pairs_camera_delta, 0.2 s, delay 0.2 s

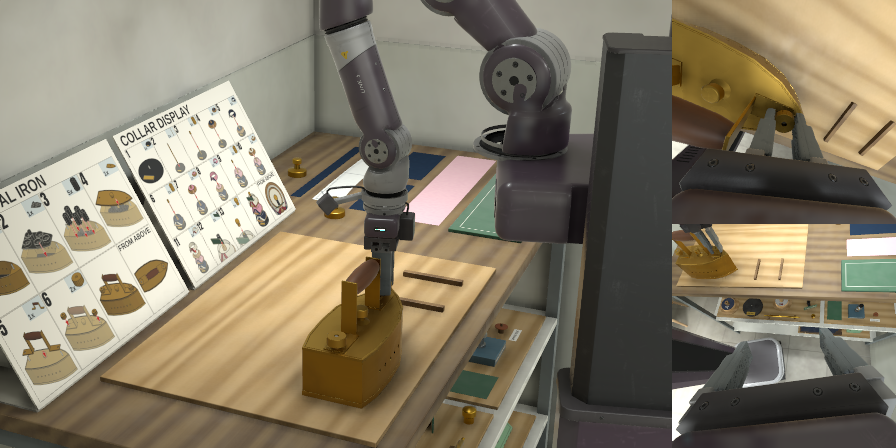R 566 -108 1758, -68 64 35, 14 -36 92, 94. L 73 90 1662, 0 93 37, 16 -37 92, 26. Base. Camera 818, 1 -93 -37

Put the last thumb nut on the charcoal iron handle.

R: position x=+0 y=+0 z=+0 | L: position x=+0 y=+0 z=+1 rotation rx=+0.1 ry=-18.3 rz=-7.5 grip=+15
